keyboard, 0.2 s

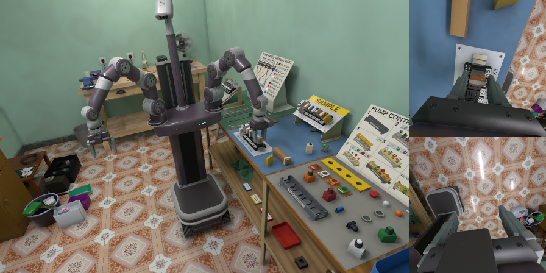R -590 637 1011, 0 100 0, -95 0 -32, 94. L 238 711 1128, 0 100 -1, -95 -1 -31, 43. Base. Camera 776, -5 51 86, 99 10 0

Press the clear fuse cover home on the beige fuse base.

L> r5
